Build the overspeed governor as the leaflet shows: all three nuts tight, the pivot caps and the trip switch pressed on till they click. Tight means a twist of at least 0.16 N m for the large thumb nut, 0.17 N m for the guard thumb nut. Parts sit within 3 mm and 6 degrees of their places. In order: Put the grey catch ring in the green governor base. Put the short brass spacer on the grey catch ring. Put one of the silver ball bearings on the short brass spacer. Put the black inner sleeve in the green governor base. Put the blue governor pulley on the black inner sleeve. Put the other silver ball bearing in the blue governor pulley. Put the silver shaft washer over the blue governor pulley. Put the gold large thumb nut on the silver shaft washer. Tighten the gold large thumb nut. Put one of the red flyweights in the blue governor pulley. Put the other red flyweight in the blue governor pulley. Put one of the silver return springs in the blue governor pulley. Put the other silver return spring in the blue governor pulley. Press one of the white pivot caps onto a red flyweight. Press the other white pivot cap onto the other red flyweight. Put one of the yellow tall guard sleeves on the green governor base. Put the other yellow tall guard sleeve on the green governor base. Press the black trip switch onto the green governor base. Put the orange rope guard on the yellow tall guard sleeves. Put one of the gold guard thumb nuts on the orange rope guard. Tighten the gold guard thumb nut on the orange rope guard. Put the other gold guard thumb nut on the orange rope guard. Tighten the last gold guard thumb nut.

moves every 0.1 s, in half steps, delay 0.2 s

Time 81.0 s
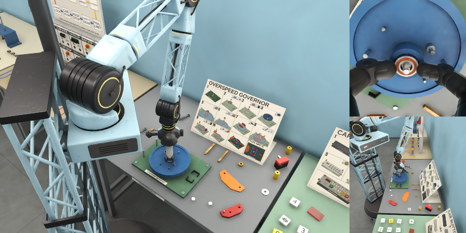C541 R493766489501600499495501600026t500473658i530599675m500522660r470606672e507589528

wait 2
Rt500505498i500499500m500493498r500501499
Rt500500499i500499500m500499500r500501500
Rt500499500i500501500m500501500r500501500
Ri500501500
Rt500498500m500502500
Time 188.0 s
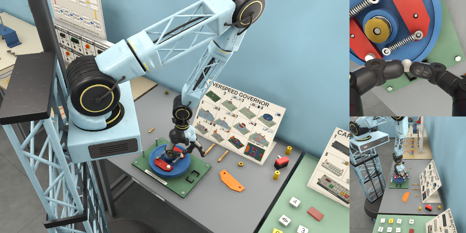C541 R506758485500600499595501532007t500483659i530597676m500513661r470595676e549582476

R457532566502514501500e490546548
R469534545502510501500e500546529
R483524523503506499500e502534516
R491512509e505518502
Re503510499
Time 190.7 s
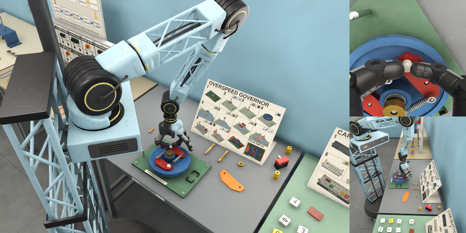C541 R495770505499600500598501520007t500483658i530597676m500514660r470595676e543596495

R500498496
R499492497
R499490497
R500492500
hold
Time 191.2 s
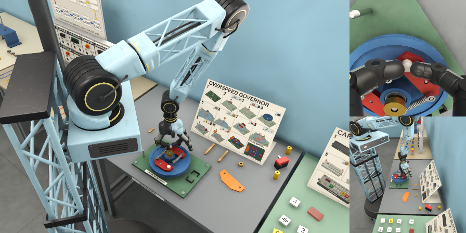C541 R495769505499600500598501520007t500483659i530597676m500513661r470595676e542595495

hold
hold
R500500500
R500502500
hold
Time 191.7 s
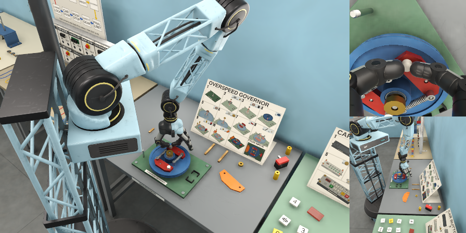C541 R495768505499600500598501520007t500483659i530597676m500513661r470595676e542594495

R501500498
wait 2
Rt500505497m500492496
Rt500499500m500499500
Rm500501500
Rt500499500
Rt500498500m500502500
R500500500t500498500m500502500
Rt500495500i500503498m500506500r500504498
Rt500495499i500515491m500506499r500516491
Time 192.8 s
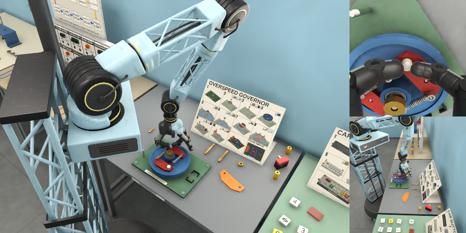C541 R495768505499600500598501520009t500482659i530597676m500514661r470595676e543595495

Ri500517490r500517491
Rt500498499i500519488r500516490
Ri500514489r500514489
Ri500510492r500511491
Rr500509493
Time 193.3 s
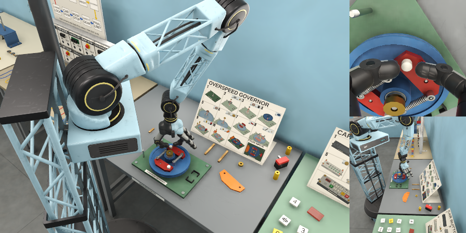C541 R495769505499600500598501520020t500477658i530617664m500520660r470613666e543595495

Ri500505496r500505496
hold
hold
R504482500t500497500i500501499m500503500r500503497
R516464498t500494500m500506500
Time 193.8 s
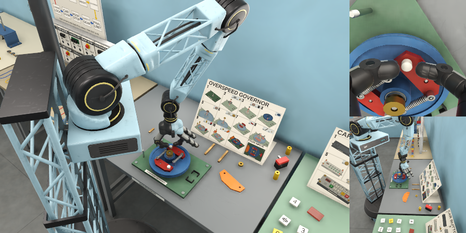C541 R495769505499600500598501520021t500477658i530624658m500521660r470622660e542595495

R544460494500502500500t500495500
R575470485
R600484477500504500500
R609494472
R610500466500502500500
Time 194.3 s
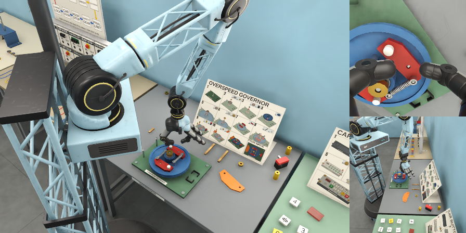C541 R505762503500600500598500519031t500472657i530625657m500526660r470622659e541585492

R609502461500502500500
R610502459
R610504459
R608504460499502497500
R606504460
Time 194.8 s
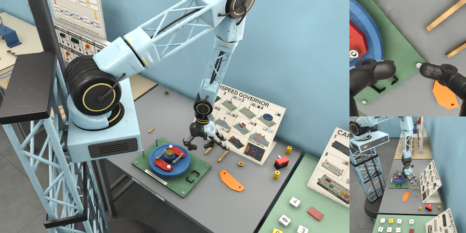C541 R533762494499600501599501517031t500472658i530625657m500527660r470622659e544578484

R606504460
R607504458
R608504459
R609504461e508518497
R610506466e508524501
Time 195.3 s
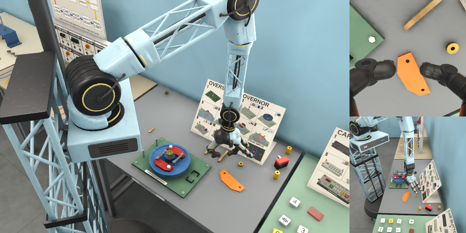C541 R560763484500600500599500516031t500472658i530625657m500527660r470622659e546579481

R608508469e510530502
R609510472501498498500e513536501
R611510473501496498500e516544498
R611512477499496497500e516548498
R612512480499496497500e518552495
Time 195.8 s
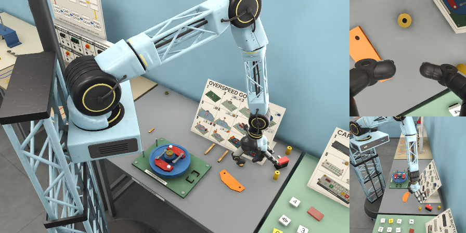C541 R587766476500600501599500517031t500472658i530625657m500527660r470622659e548586481

R604512483498494499500
R595510483500494500500
R572514491
R547516493501498498500
R521512496
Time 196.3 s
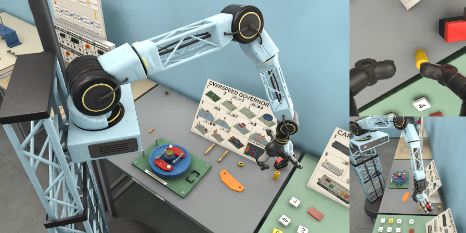C541 R613769471499600500598501521032t500472658i530625657m500527660r470622659e552600480

hold
R500500500
hold
hold
R503510497
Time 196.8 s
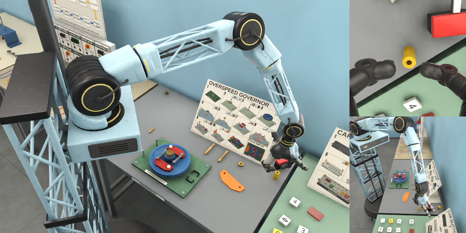C541 R618771471500600500598500522032t500472658i530625657m500527660r470622659e554605479

R507522494499500497500
R505534494
R503534497
R500530500
R500520500
R500512500
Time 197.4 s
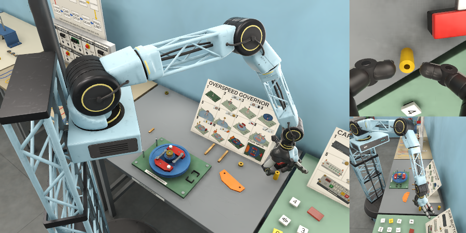C541 R619776470500600500598500522032t500472658i530625657m500527660r470622659e555610478

hold
hold
hold
Rt500505501m500496500r500503498
Rt500507501m500495500
Rt500506500m500495500
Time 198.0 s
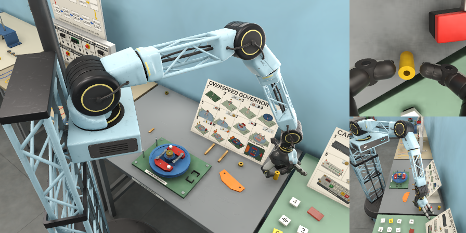C541 R619779470501600500598499522032t500472658i530625657m500527660r470622659e556613478

Rm500495500
Rt500502500m500495500
Rt500499500m500499500
Rt500500499i500498501m500496498r500498501
Rt500503497i500494505m500492495r500493506
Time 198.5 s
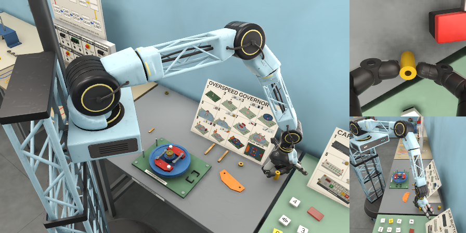C541 R619779470501600500598499522019t500478658i530625657m500520661r470624657e556613478

Rt500506496i500493506m500489494r500493506
Ri500492506r500492506
Rt500507497i500492506m500490496r500492506
Ri500492506r500492506
Ri500492505r500492505
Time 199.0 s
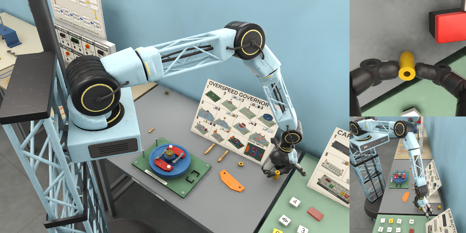C541 R619779470501600500598499522017t500478657i530618663m500518659r470617663e556613478

Ri500492505r500492505
Ri500492505r500492505
R500498500i500492505r500492505
R496488498i500492504r500492504
R493478497
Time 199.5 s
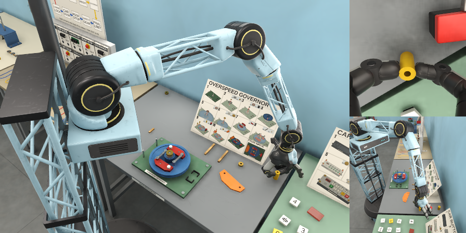C541 R619779470501600500598499522017t500478657i530605671m500518659r470605671e556613478

R478462490501504498500i500496502r500495502
R461450485503506499500i500496501r500497502
R436442487503506499500
R412444496
R395454514500496500500e475416506
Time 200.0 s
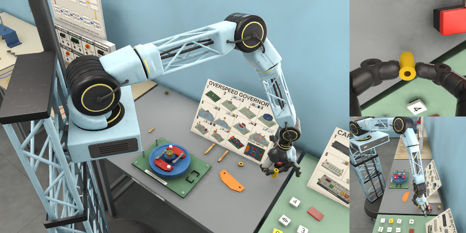C541 R615773468502600500598498520017t500478657i530596676m500518659r470596676e555604476

R388466529499492502500
R387478537499488502500
R387486542498486504500
R386492543498486504500
R387494546498486504500
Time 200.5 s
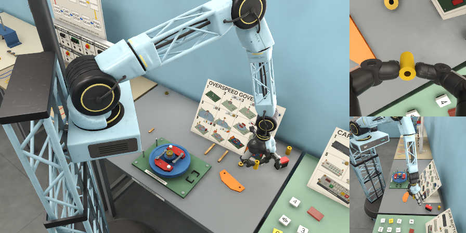C541 R589762472503600501597497523017t500478657i530594676m500518659r470595677e550583476

R387494546499486502500
R390494545499486502500
R387494546499486502500
R387494548499486502500
R387494548501486503500
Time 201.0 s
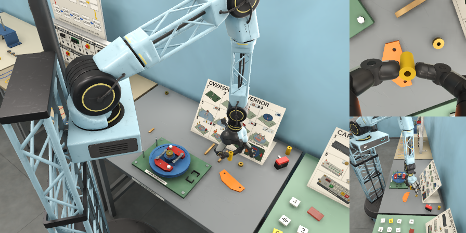C541 R561760483502600500594498535017t500478657i530594676m500518659r470595677e545576480

R387494546501486503500
R387492546499486502500
R387492548499486502500e469498545
R387494548499486502500
R388494544501486503500
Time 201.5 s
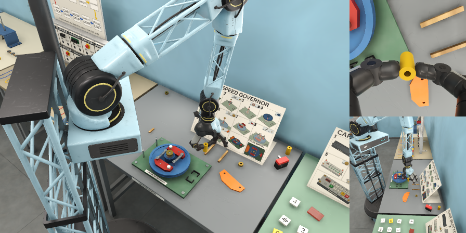C541 R533758495501600500588499547017t500478657i530594676m500518659r470595677e539573488

R386496543501484503500
R385496547499484502500
R385498547499486502500
R387500546500486500500e449514565
R393504542502486501500
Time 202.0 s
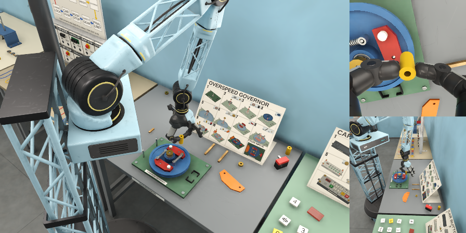C541 R505756507500600500582500558016t500478657i530594676m500518659r470595677e529574501

R402504537502488501500
R421506530499490502500
R445508521
R472506509500496500500
R490502502
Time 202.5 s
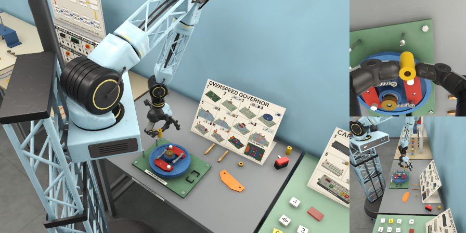C541 R479757517500600500575500566016t500478657i530594676m500518659r470595677e516578517

hold
hold
R502502501501500498500
R504506500502500495500
R503510497
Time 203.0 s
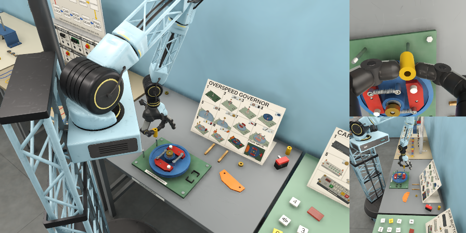C541 R475758518500600500574500568016t500478657i530594676m500518659r470595677e513580520

R502514496502500496500
R501516498
R500514500
R500508500
hold
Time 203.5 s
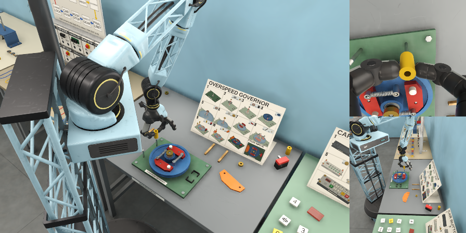C541 R476761518503600501573497568016t500479657i530594676m500518659r470595677e515584520

hold
hold
R500518500
R500536500
R501554498
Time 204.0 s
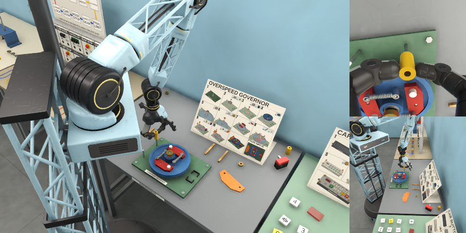C541 R476762518503600501573497568016t500479657i530594676m500518659r470595677e515585520

R501556498
R500548500
R500534500e516540498
R500518500
hold
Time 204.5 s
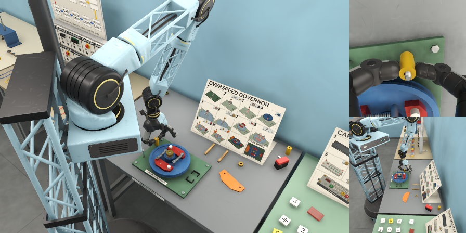C541 R476774518503600501574497568016t500479657i530594676m500518659r470595677e518597522

hold
hold
hold
Rt500504498m500492496
Rt500501500m500497499
Rt500499500m500500501
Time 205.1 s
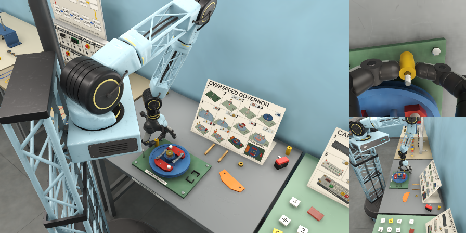C541 R476776518503600501573497568016t500479657i530594676m500518659r470595677e520601522

Rm500501500
Rt500499500
Rm500501499
Rt500497500i500504498m500504500r500504498
Rt500493501i500512494m500507500r500512493
Rt500493500i500516491r500520488
Rt500496500i500520488m500503500r500520487
Rt500499500r500515489
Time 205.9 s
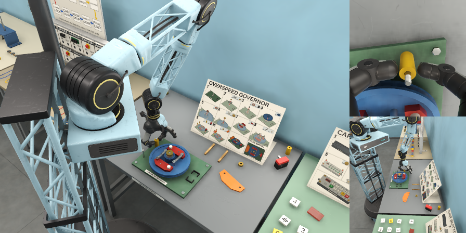C541 R476775518503600501573497568028t500473658i530601673m500525660r470602673e520600522

Ri500509494r500511492
Ri500507495
Ri500507495r500504496
hold
Ri500502498r500501499
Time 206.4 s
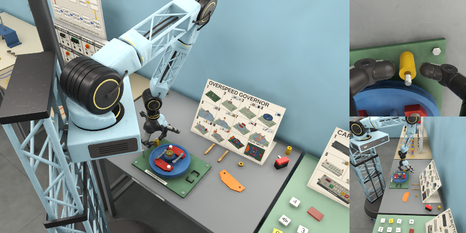C541 R476775518503600501573497568032t500471657i530621660m500526660r470623658e520600522

hold
Ri500501499
R504490495i500503497
R510472491500498500500i500505496
R525452478500496500500
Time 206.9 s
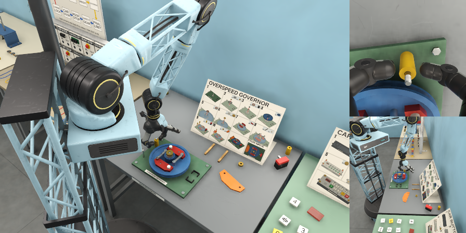C541 R476775518503600501573497568032t500471657i530621660m500526660r470624657e520600522

R545438463500492500500i500503497
R568436451498490499500i500501499
R586442449497488501500
R598454452499486502500
R607464456500486500500
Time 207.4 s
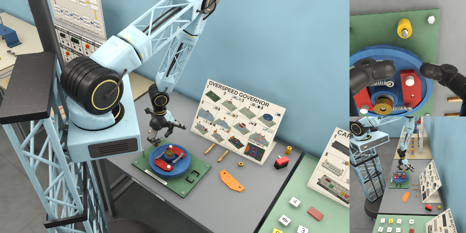C541 R487762510503600501569497572032t500471657i530625656m500526660r470624657e523587515

R613472458498486499500
R612478460498486499500
R611482462501484498500
R613484458501486498500
R615486457501486498500
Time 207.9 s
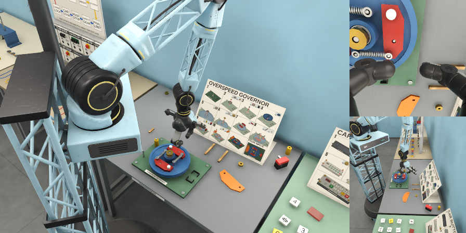C541 R513755500503600501559497580032t500471657i530625656m500526660r470624657e530572499

R614490457501486498500
R615492459501486498500
R614492457501488498500
R614494457499488497500
R611496458501486498500
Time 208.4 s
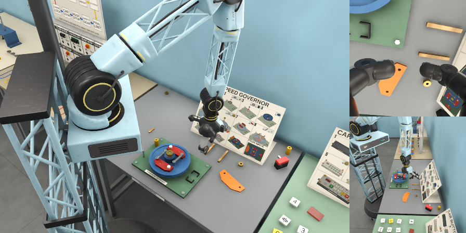C541 R542752490503600503548496587032t500471657i530625656m500526660r470624657e539568483

R611496458501486498500
R613494454501488498500
R612494456502488496500
R612496460502486496500
R612498460501486498500e526520448
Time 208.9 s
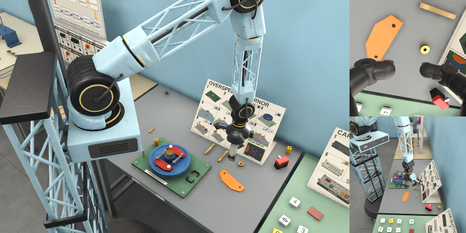C541 R570751479504600504538495592032t500471657i530625656m500526660r470624657e546568468

R615500459501486498500
R613500463502486496500
R614500466502484496500
R614502470500484496500
R615508477499482497500
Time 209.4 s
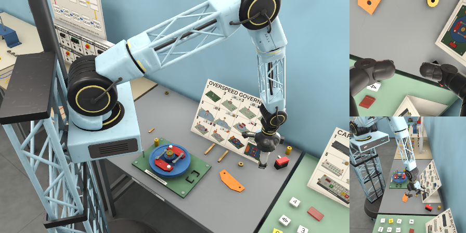C541 R599751469505600506526493596032t500471657i530625656m500526660r470624657e553574454

R614514496499478497500
R610522519498472495500
R597530548498464495500
R581536574496456494500e515584535
R564540592495448496500e512592547
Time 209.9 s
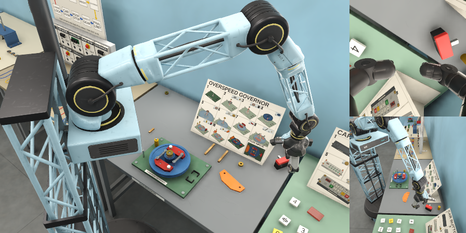C541 R628754468506600506505494600032t500471657i530625656m500526660r470624657e560588446

R550542603495442496500e505590548
R537540604497438497500
R526534604498434495500
R515528594498434495500
R503524587498436495500
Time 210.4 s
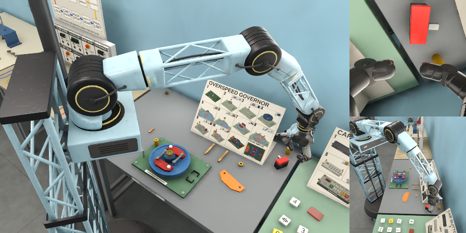C541 R642764491505600506458497591032t500471657i530625656m500526660r470624657e563611455

R498522569499448497500
R496522549499462497500
R499516528501476498500
R499508513
hold
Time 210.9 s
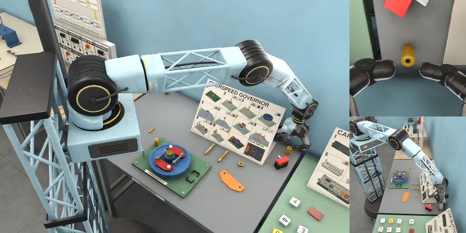C541 R643770509505600506422500562032t500471657i530625656m500526660r470624657e562626462

R498500499
hold
R500502500
R504512500
R505524498
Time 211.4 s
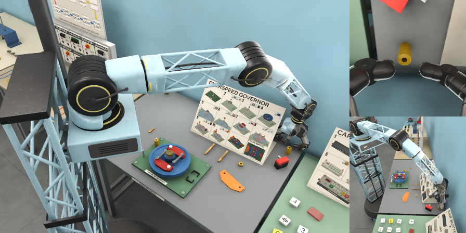C541 R642771510505600507420500560032t500471657i530625656m500526660r470624657e561627463

R503534499
R503534499
R500530500
R502520501
R500510500
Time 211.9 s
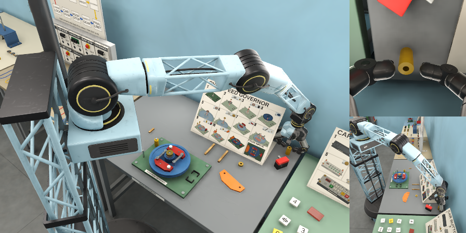C541 R643777509505600507420500560032t500471657i530625656m500526660r470624657e561634463

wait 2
R500500500
hold
Rt500503500m500497500
Rt500505500m500495500
Rm500495500
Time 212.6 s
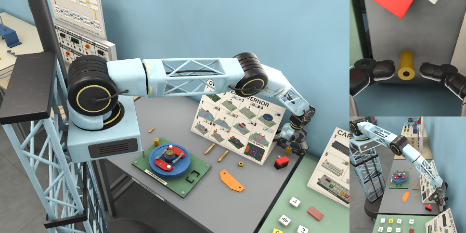C541 R644779509505600507420500560032t500471657i530625656m500526660r470624657e561637463

Rt500504500m500495500
Rm500495500
Rt500503500m500495500
Rt500503500m500495500
Rt500500499i500499501m500498498
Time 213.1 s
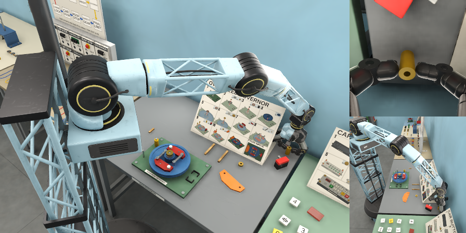C541 R644779509505600507420500560021t500476658i530625656m500520660r470624657e561637463

Rt500502498i500495504m500494496r500494505
Rt500505497i500493506m500490494r500493506
Rt500506497i500493506r500492506
Rt500507497i500492506m500490496r500492506
Ri500492506r500492506
